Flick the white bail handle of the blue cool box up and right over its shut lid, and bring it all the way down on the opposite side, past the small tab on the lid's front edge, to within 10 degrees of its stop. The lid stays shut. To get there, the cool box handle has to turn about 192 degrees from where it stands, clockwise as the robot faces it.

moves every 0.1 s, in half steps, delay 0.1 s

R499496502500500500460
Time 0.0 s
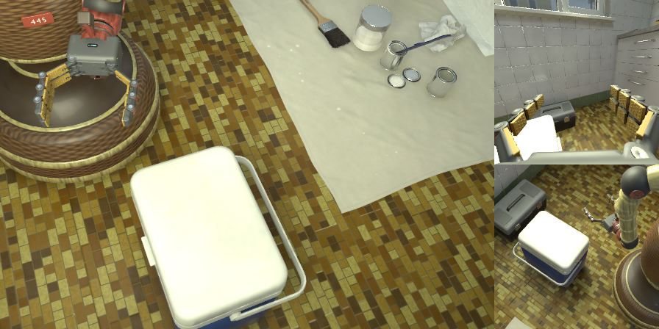C559 R442681376502507400400501498132e453573435

R503502505502500501460
R511508509502500504460
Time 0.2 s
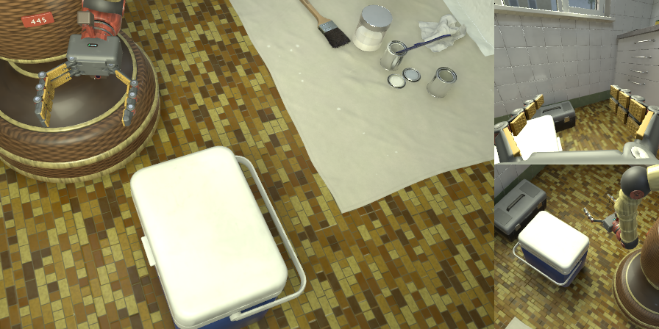C559 R443681376502507400400500498132e454573436

R526522522505498510500
R542534534508496515460
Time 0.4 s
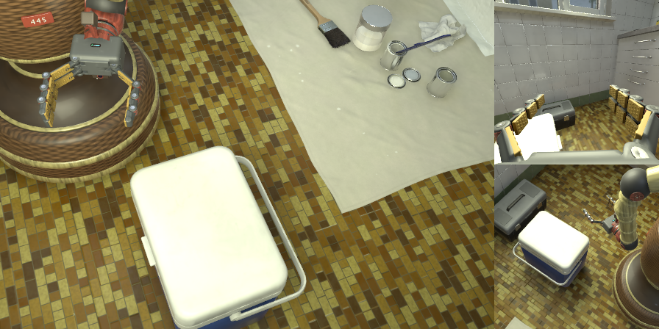C559 R445684378502508400400497498123e456574438

R559548545509496521460
R569558552510494525460
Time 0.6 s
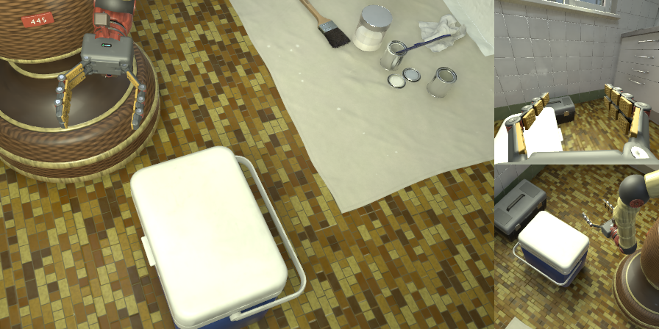C559 R451688382503511401401490496106e461577444

R574564555513494527460
R575564557516494527460
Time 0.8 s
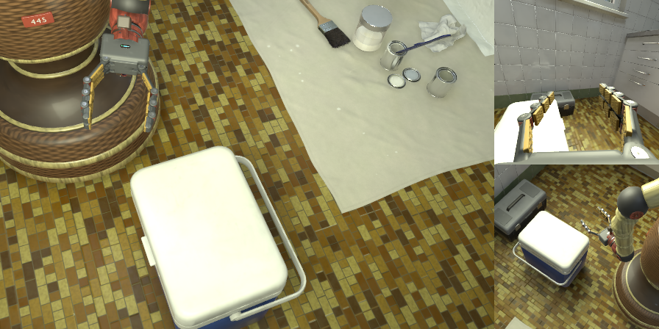C559 R458695388503515401402481494087e467581451

R575564557516494527468
R575566557515494529500
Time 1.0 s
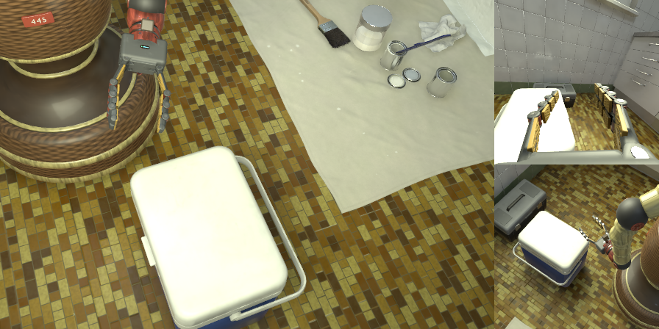C559 R466702394503520402405471491069e473584459

R575566554516494530500
R575566554516494530500
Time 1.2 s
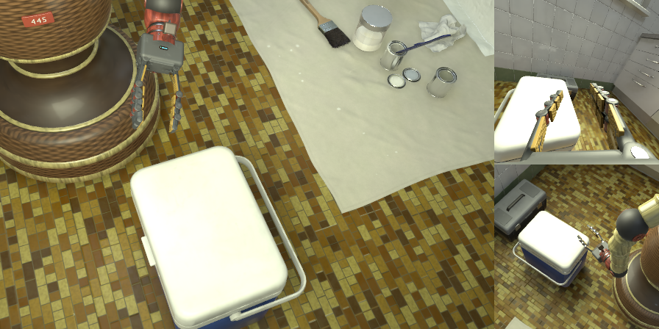C559 R473709399502525403408461488055e477587465

R575566554518492528500
R573568553516492530500
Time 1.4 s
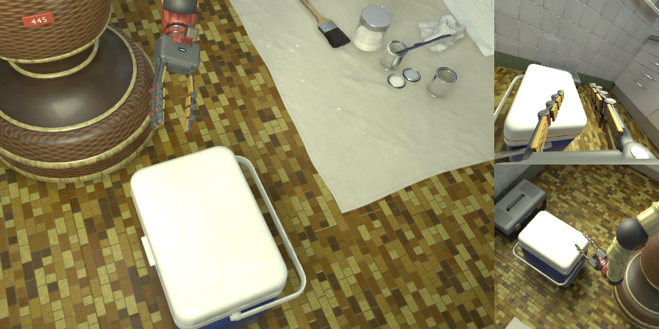C559 R481717405501530405413453484055e480591471

R573566553516492530500
R575568551518494531500
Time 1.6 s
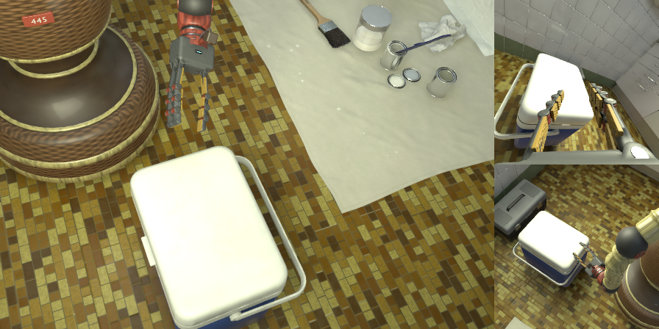C559 R489724410499535406420444480055e484595475

R573568550518494531500
R575570548518492534500
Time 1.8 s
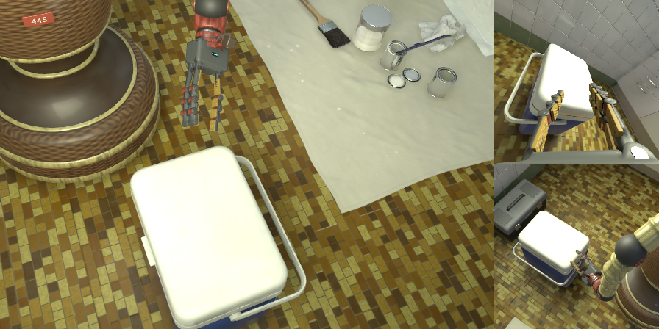C559 R496731415496540408427436476055e486599479

R572570549518492534500
R572570546518492534500
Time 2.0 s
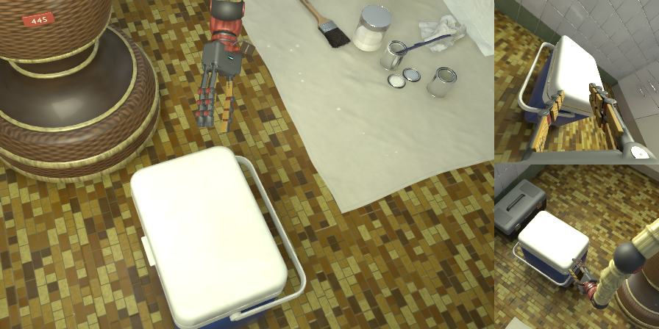C559 R504739420493544411436429470055e489605482

R567570542518492534500
R564570536518492534500
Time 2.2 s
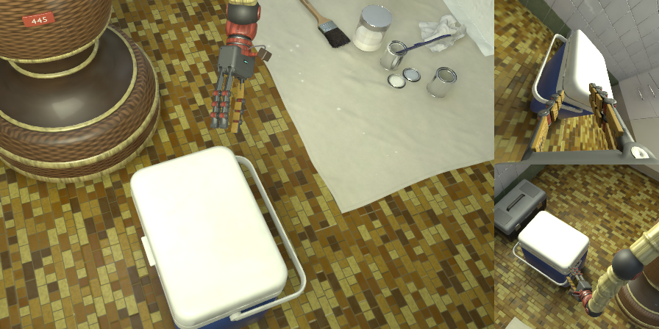C559 R511747425489548413446423465055e491612484

R559570530520492535500
R554568523520490535500
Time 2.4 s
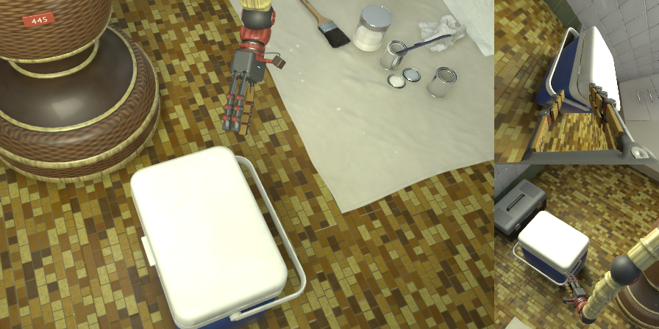C559 R517754428484551416457419459055e492620485

R543564511518490531500
R531558498516492527500
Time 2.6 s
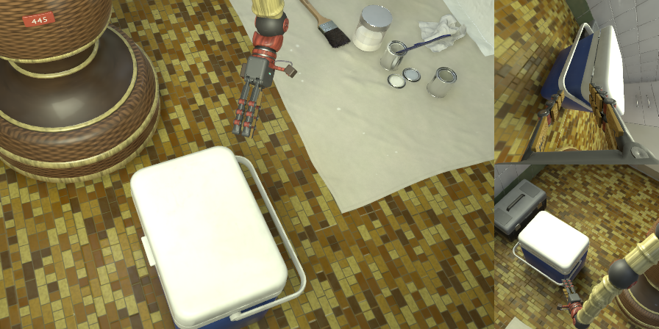C559 R522762430480554418468418453055e492628485

R516544487511494520500
R506528484508496512500
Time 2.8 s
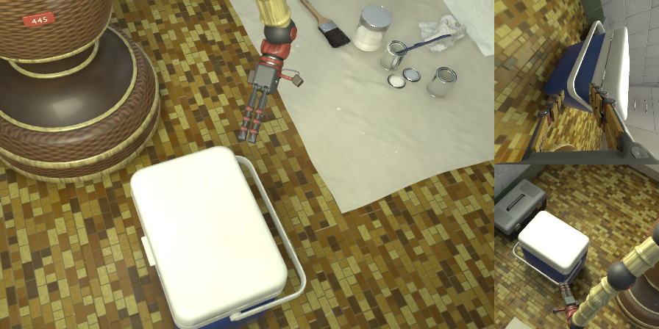C559 R524767429476556421476417449055e491635483

R498512487503498505500
R498502493
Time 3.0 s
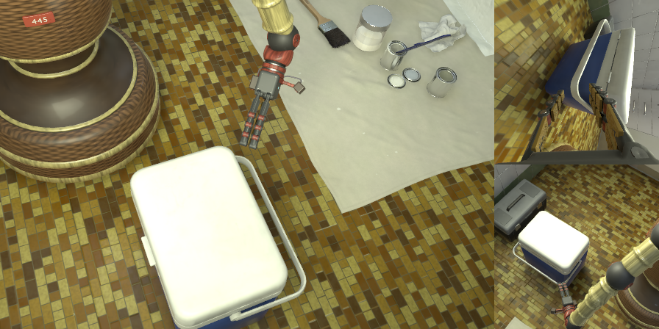C559 R524769428475556421479418448055e491638481

hold
hold
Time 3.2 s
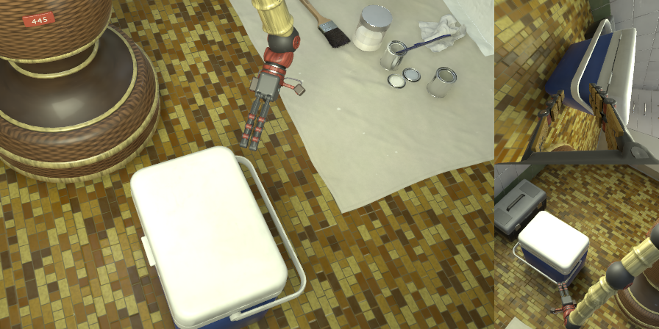C559 R524769427475556421479418448055e490638481

hold
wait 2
R497492500
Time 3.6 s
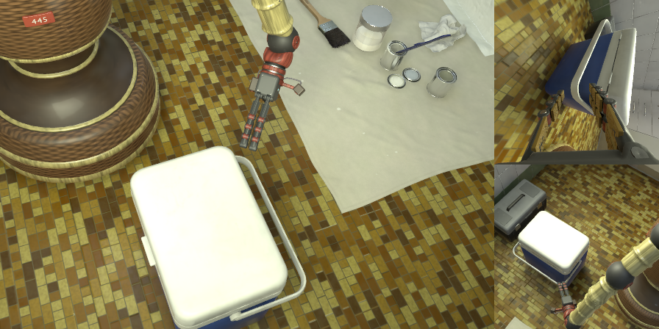C559 R524769427475556421479418448055e490638481

hold
hold
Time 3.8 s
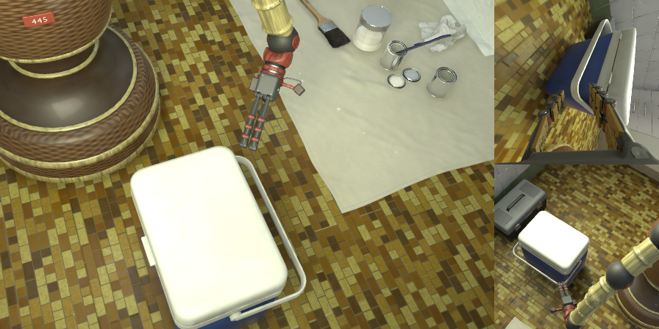C559 R524769427475556421479418448055e491637481

hold
R498502496
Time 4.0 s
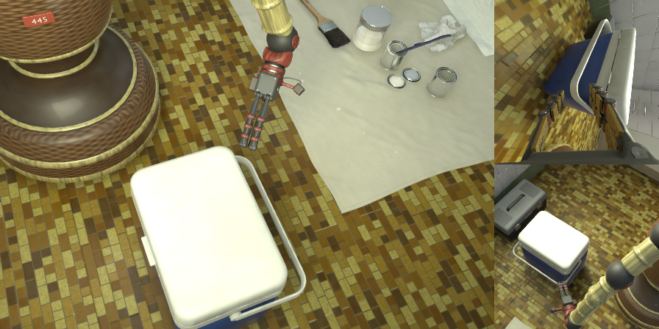C559 R524769427475556421479418448055e491637481

R495508488
R491520474
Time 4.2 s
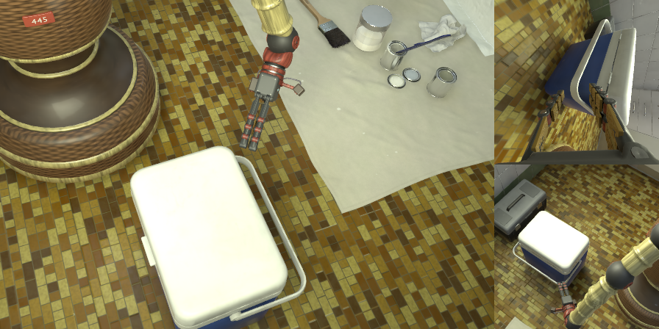C559 R523770426475556421479418448055e490638481

R487528463
R484532457
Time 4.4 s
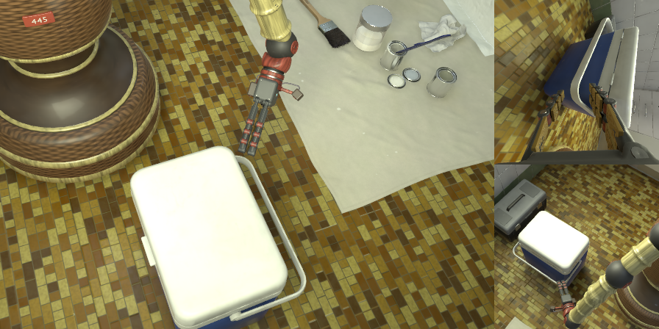C559 R522773423475556421479417448055e489642478

R486528459501500498477
R488520468
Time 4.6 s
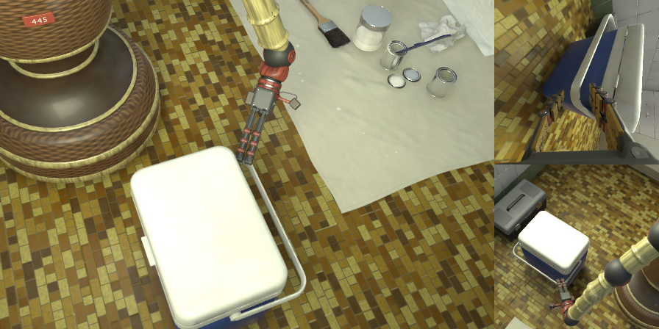C559 R521777418475557422479418447055e487646475

R491512479
R495504490498498499500
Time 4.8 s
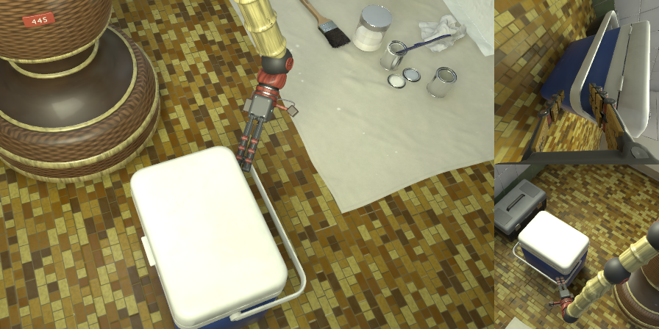C559 R520779416475557422479418447055e486647474

hold
hold
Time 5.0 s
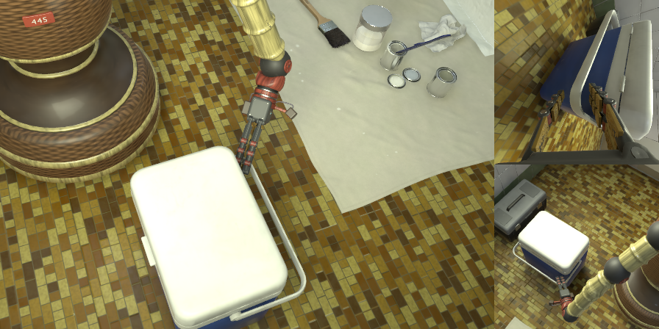C559 R520779415476557421479418447049e486648474

hold
hold
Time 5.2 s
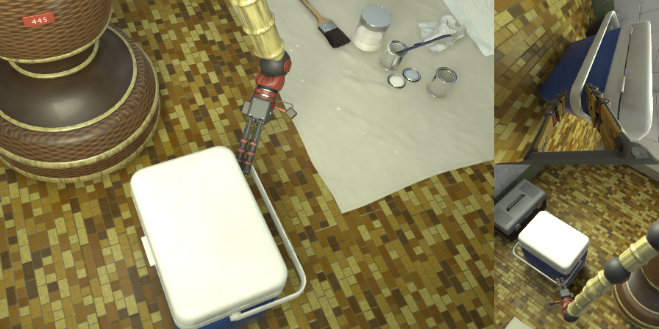C559 R520779415476557421479418447033e486648474

hold
hold
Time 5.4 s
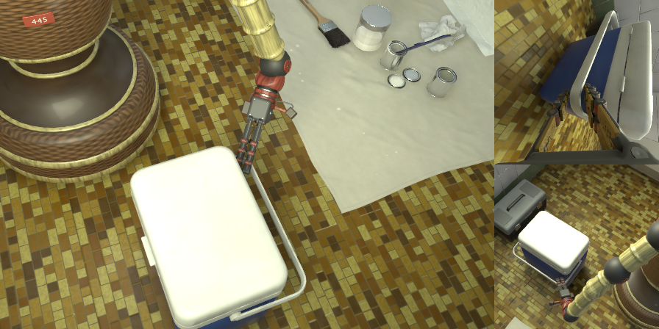C559 R520779415476557421479418447032e486648474

hold
R499484502497504500500
R499472502496506499500
R499450504494512495500
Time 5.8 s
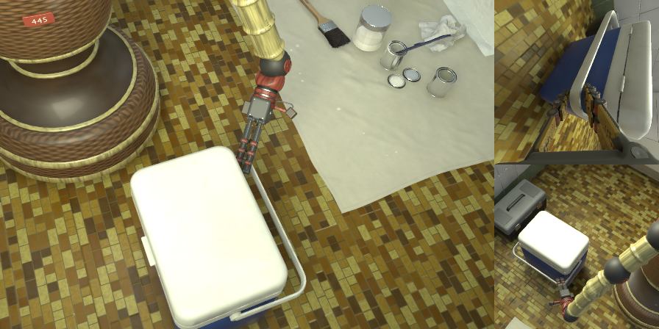C559 R520778416474556421478417449033e487647474

R495432506492516491500
R488414508492520485500
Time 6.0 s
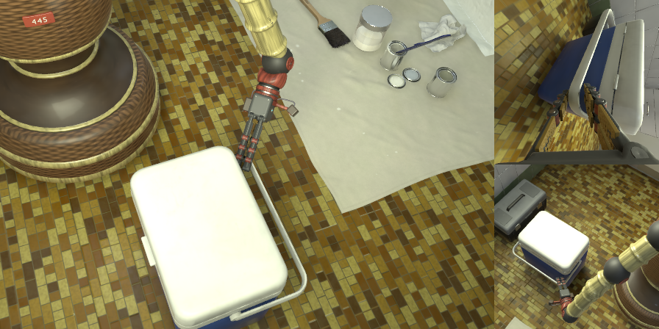C559 R520773416472555421474417451033e489640474

R481406507493520478500
R475404502494520474500
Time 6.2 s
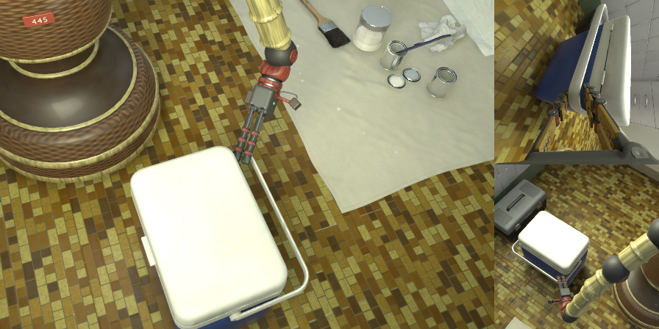C559 R519764417471554421465417456033e492629474

R467408495495520469500
R459416489496518468500
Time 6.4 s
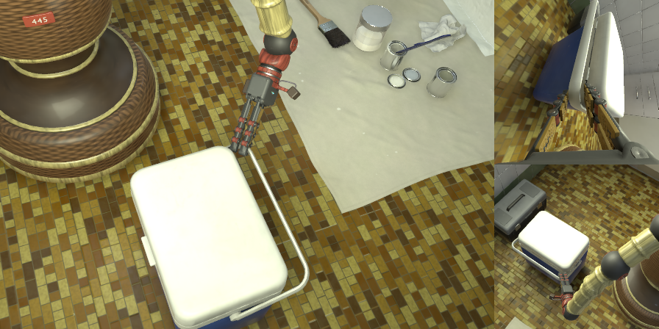C559 R516755417472556422454421460033e494616473

R451420484496516465500
R445428479494516464500
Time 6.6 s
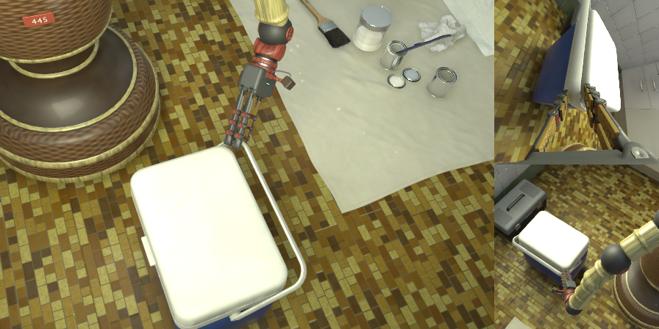C559 R512747415474559423443427463033e493604471

R437436475493516462500
R434448472493514462500
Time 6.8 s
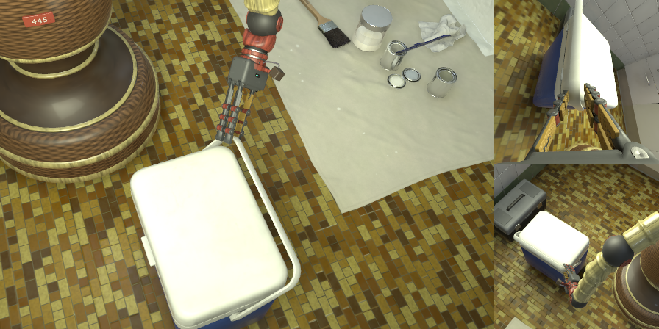C559 R506740413479561423431435468033e490595469

R430456471490514462500
R427464469487514463500e452474480
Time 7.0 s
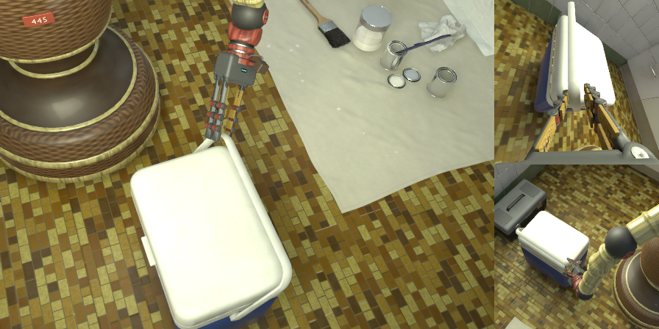C559 R500735410484562423422445472033e487588466

R425470467485514466500
R427478466483514464500
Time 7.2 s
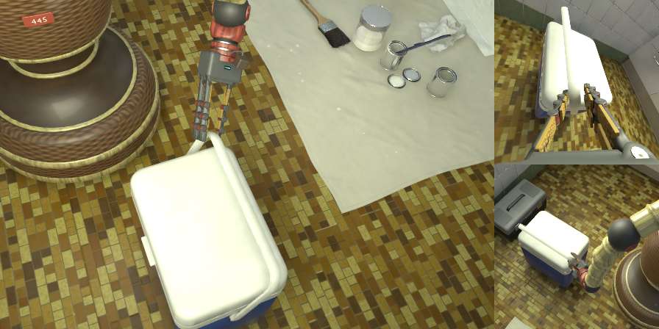C559 R492732407489560421414455478033e481586464

R428488467483514464500
R428494467483514464500
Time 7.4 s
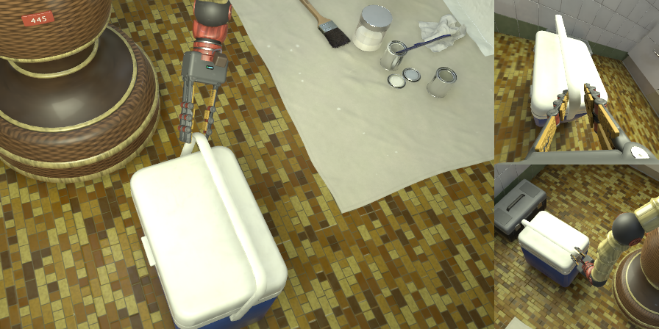C559 R485730403492557418408465484032e477587461

R430498468483514464500
R431506470483514464500
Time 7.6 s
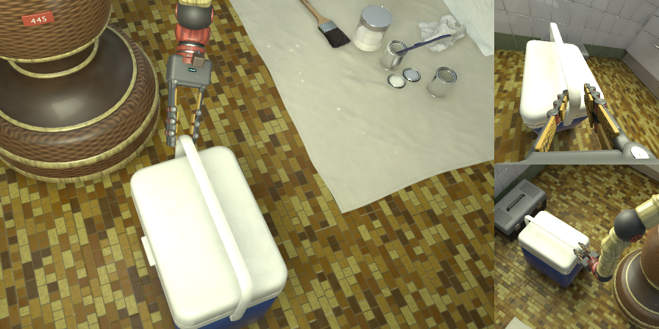C559 R478730400496553415403477490032e473589459

R431512473483516464500
R436518474483516464500
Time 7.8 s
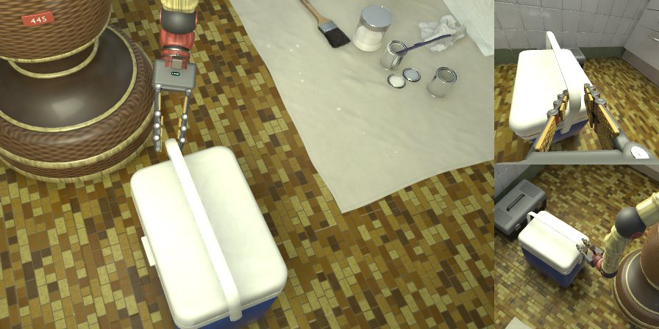C559 R471731396498549413401489496032e470594456

R440520478485518466500
R443526480487518465500
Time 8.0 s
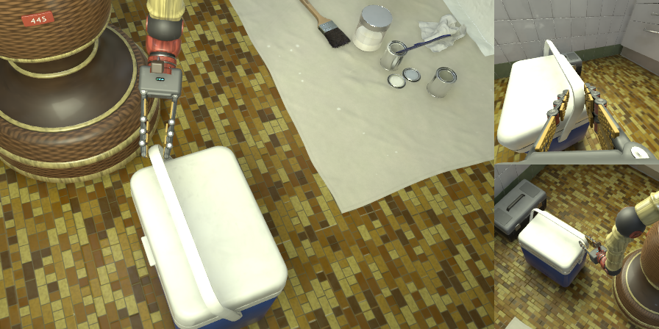C559 R465733394499544410400501502033e467599454

R449528483489520464500
R452532485489520464500
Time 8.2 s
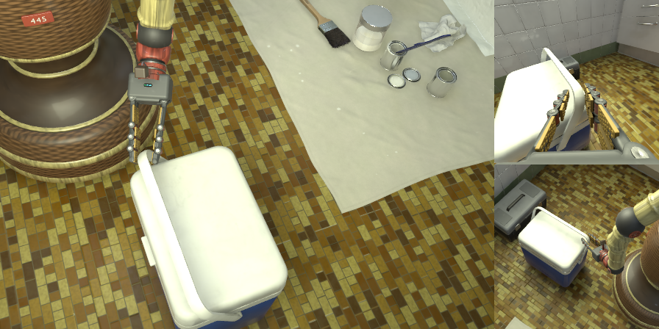C559 R459736392498541409401514508033e464605452

R458534488490520465500
R461536490490520465500
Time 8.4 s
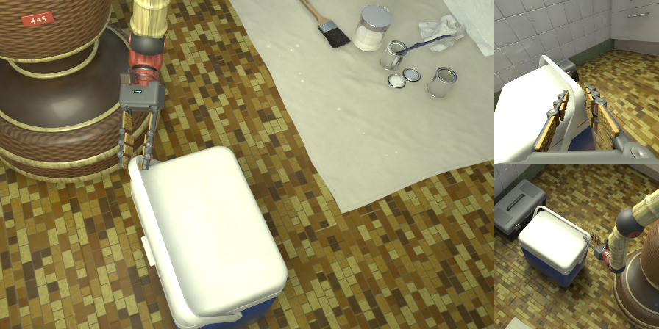C559 R455740390496538407405527515033e462611451

R462538491490520465500
R467540493492522467500
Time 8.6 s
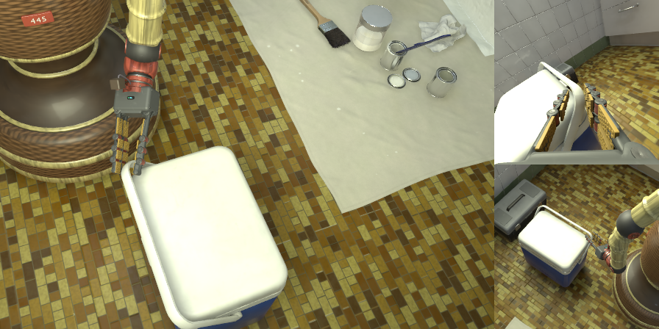C559 R451744389494535407410539520033e460617451

R471542494493522465500
R477544496493522465500
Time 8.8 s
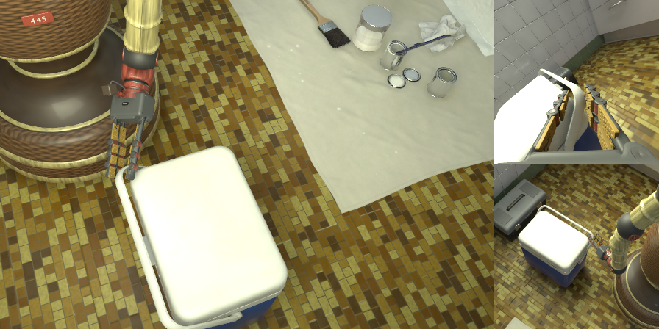C559 R447748388491533406417550526033e458622450

R479548497494520464500
R483552498496520465500
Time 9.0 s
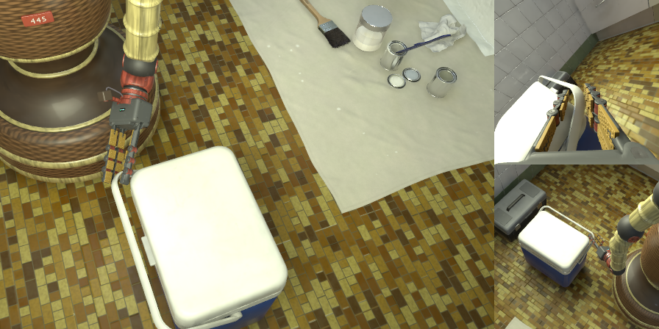C559 R445753387488532406426561530033e456628450

R487554500497520463500
R492558501500520463500
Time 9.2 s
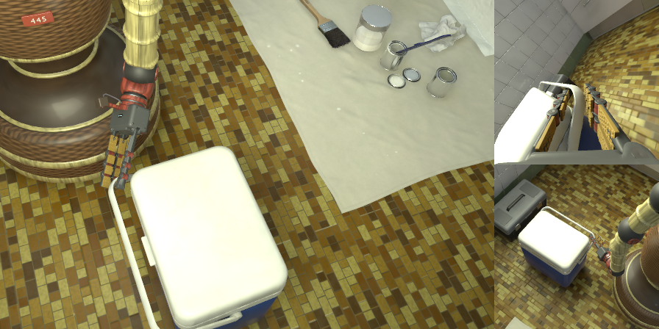C559 R443759387485532406437570534033e455634451

R496560502504520464500
R502558504507516467500
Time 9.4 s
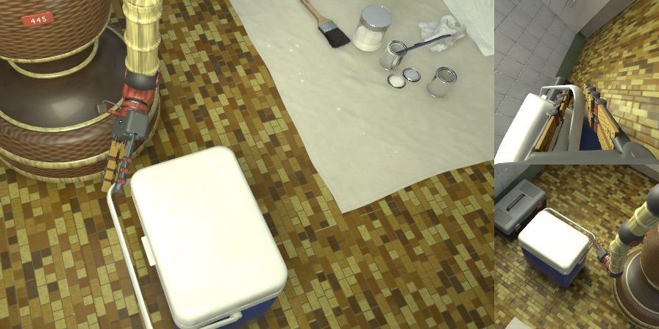C559 R442765387483534408449577538033e453638451

R506552505511512472500
R509538505511508478500
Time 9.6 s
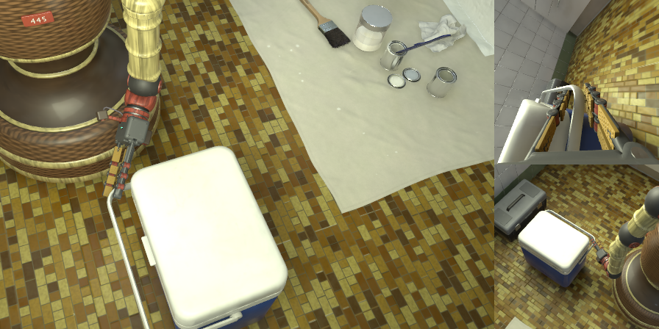C559 R442772388482538409460581542033e452641451

R507522504509504487500
R503508503505500494500
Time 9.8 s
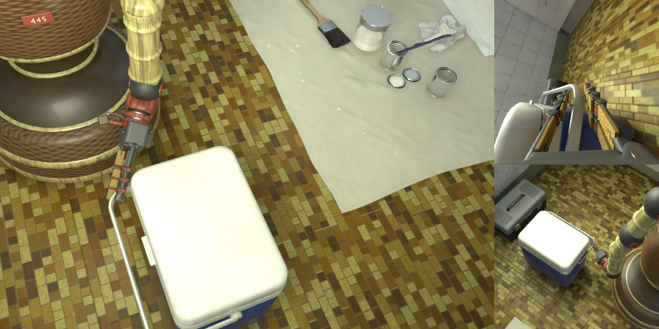C559 R443776388482543411467582546033e452642451

R502500501503500497500
hold
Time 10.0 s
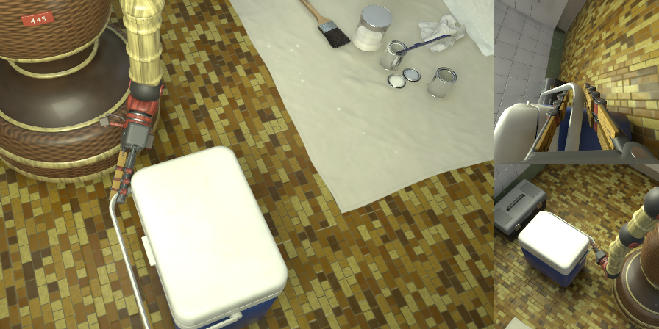C559 R444776388483544412468582547032e452641451

hold
hold
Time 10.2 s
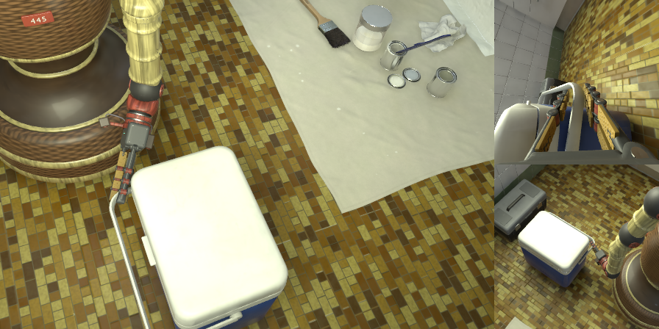C559 R444776388483545412469582548032e452641451

hold
R498496506500500500540
R498492511500500500540
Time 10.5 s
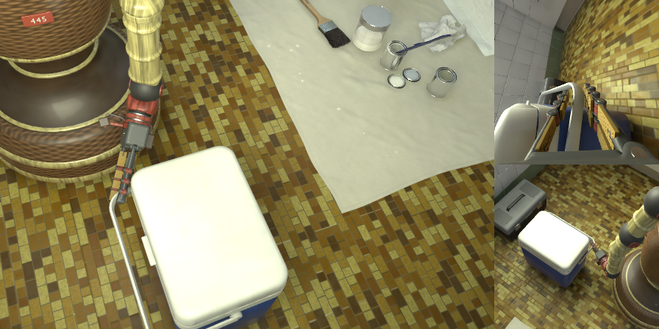C559 R443776389483545412469582548032e452641451

R499486523500500500540
R501480530500500500540
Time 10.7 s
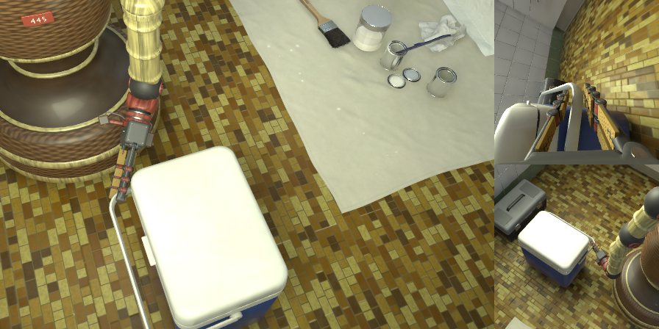C559 R443775391483545412468582548038e453640452

R500472540500500500540
R501462545500500500540
